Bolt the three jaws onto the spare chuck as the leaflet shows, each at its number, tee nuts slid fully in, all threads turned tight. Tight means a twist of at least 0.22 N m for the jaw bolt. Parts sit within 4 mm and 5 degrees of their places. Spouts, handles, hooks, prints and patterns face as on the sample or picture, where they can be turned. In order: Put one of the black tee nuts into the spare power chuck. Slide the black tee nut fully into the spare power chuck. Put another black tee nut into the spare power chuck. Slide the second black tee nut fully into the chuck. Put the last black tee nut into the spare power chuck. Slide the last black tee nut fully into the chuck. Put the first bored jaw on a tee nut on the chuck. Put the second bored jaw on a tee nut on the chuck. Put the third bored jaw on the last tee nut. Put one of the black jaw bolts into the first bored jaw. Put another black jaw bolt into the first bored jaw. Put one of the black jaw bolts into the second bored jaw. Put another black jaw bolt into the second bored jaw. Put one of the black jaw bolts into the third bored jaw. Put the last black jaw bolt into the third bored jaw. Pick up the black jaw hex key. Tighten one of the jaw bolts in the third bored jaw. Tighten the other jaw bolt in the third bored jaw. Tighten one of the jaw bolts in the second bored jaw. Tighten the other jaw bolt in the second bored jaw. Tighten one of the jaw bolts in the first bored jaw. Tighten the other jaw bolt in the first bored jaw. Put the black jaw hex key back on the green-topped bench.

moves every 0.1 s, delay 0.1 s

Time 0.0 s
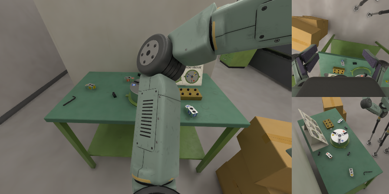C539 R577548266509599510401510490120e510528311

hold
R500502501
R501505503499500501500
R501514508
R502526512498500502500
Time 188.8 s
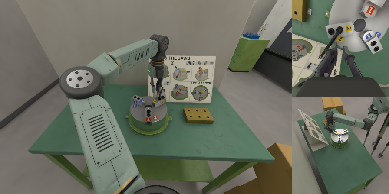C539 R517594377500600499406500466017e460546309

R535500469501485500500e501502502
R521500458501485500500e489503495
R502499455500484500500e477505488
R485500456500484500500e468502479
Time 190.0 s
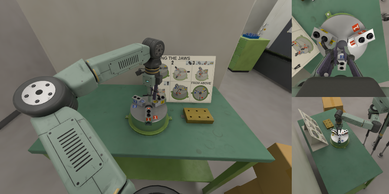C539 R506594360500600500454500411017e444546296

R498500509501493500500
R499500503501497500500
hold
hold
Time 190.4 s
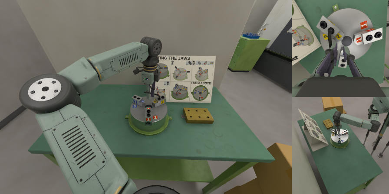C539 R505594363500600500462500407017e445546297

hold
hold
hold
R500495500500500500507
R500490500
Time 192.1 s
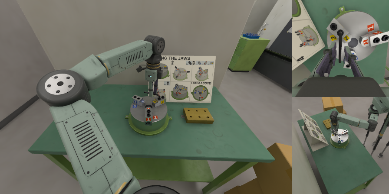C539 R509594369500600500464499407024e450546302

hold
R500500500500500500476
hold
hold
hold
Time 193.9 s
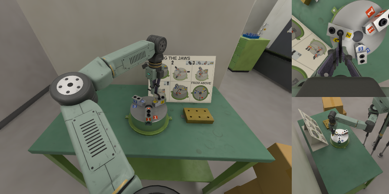C539 R512594373500600500422500437007e453550307

R518500505500549500500e511513513
R518500501500549499500
R518500498500551499500
R517500494500550500500
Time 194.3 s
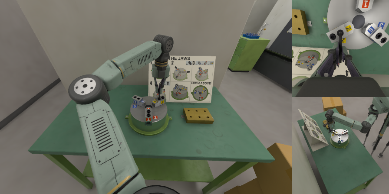C539 R521594375500600500401500516007e460556314

R515500491500549500500
R513500489500549500500e502495499
R511500486499549500500e501493498
R508500484499549500500e497503499
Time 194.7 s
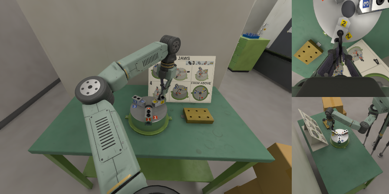C539 R528594371500600501438499578007e461555314

R505500483499550500500e495500497
R501500482500550500500e493495494
R498500482500550501500e491500494
R495500482500551501500e490504495
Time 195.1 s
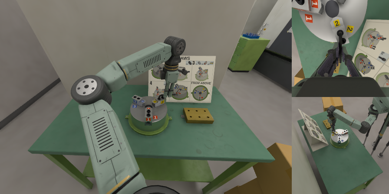C539 R530594365501600501497499600007e459555313

R492500484499549501500e489498492
R488500486500549501500e488498491
R486500488500548501500e487497489
R485500492500544501500e488496489
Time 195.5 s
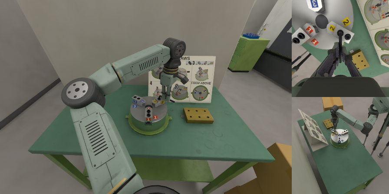C539 R527594357501600500566499575007e454556310

R486500494500540501500e490500492
R487500497501533501500e492501494
R489500499501526501500e494493492
R492501500501518501500e496490492
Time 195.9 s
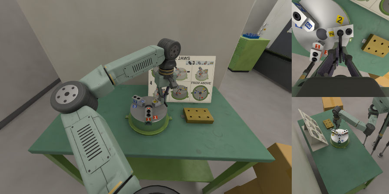C539 R522594354501600499596499527007e449556306

R494501501502512502500e497495495
hold
R498501501502503501500
hold
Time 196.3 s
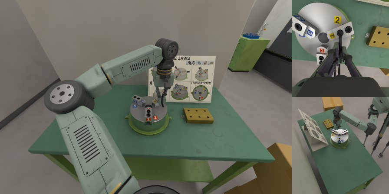C539 R520594354501600498600499510007e448554305

hold
R500500501502497501500
R502500501502494501500
R502498501
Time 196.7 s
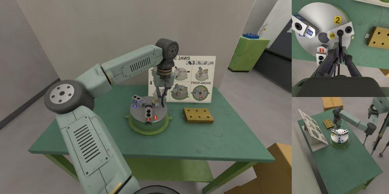C539 R521594354501600499599500512007e448554304

R501495501501498500500
R500492501
R500491501
R500494500
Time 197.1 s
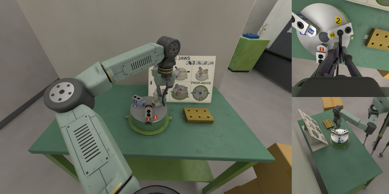C539 R521591354500600500599500515007e449552304

hold
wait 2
R500498501499503500500
R499495502498507500500
R498494504497514500500
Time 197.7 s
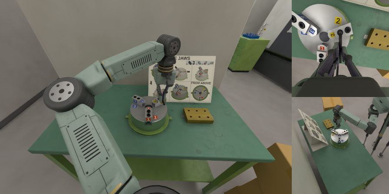C539 R521590354500600499599500512007e450552305

R497494506495521500500e507502507
R497496508493529499500e510495506
R497498508493532498500e511497507
R496499508493531498500
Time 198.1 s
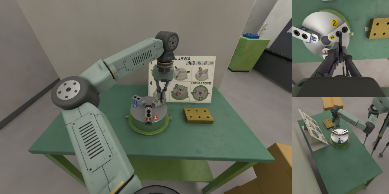C539 R520588356500600492599499483007e452552307

R496500507494528498500
R497500505496520498500
R499500503498512498500
R500500501499505499500
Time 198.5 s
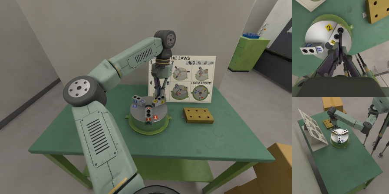C539 R519588359499599484584492447007e456555311

R500500501
hold
hold
hold
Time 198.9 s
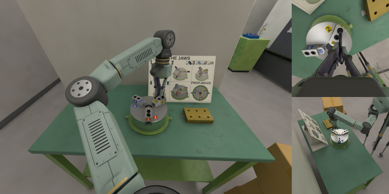C539 R519588360499598483582491443007e457555312

R499501499
R499502499500501500500
R499503500
R500504501
R500504501
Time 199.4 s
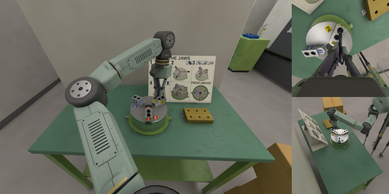C539 R518589360498598483581491442007e456556311

R500503501
R500502501502499500500
R500503501504499500500
R501504499508496500500
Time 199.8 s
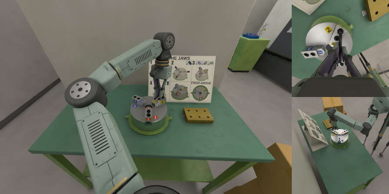C539 R519590360499599486581492442007e455556311

R500505496511494500500
R498505499510503499500
R495504502506512500500
R497503501503506500500
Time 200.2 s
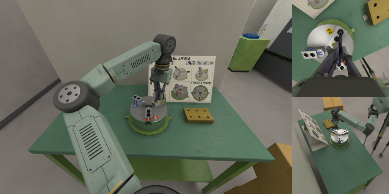C539 R518591359500600498580499440007e450557308

R500502499501495501500
R501501499500494501500
hold
R499501500500499500500
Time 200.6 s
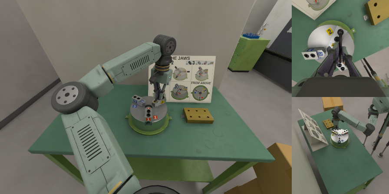C539 R518592358500600500581500441007e449557307

hold
hold
R499501501
R499503501
hold
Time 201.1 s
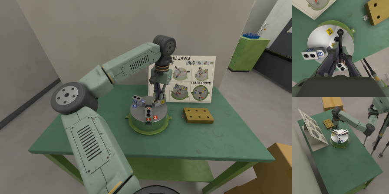C539 R518592359501600500581499441007e449557307

hold
hold
R499501500500499501510
hold
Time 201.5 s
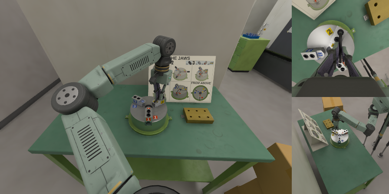C539 R518592359500600500581499442007e449558307

hold
hold
hold
hold
hold
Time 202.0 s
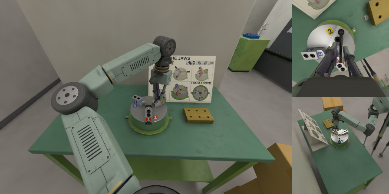C539 R518593358500600500582500442017e449557307

hold
R501496499
R501492498
R500489497
R501488495
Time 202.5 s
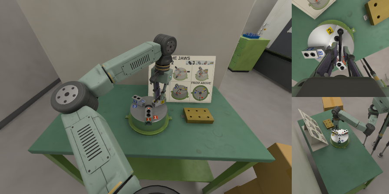C539 R518590358500600500582500442017e449556306

R506491492500495500500
R513495490500490500500
R518500491500485500500e507489501
R520503493500482500500
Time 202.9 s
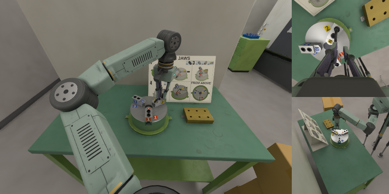C539 R523587354500600500589500454017e451552306

R515508497500480500500
R508513500500480500500
R502514500500480499500
R498511499500481499500
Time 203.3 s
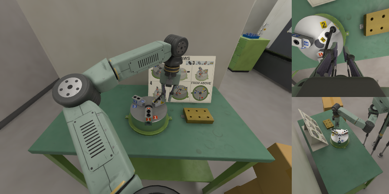C539 R527592353500600500598500482017e453551307

R494507500500481500500
R488503501500480500500
R478501504500480500500
R469500511500481500500
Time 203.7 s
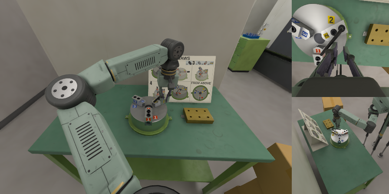C539 R524594353500600500600500508017e451550305

R468500525500480500500
R473500537500480500500
R489500545500480500500
R506500546500480500500
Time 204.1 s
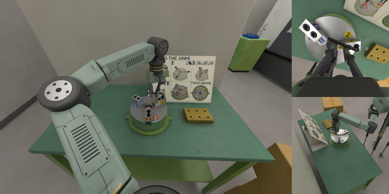C539 R512594368501600499592500540017e450550304

R525500539501481501500
R538500528501481501500
R547499511501480500500
R548500494501480500500
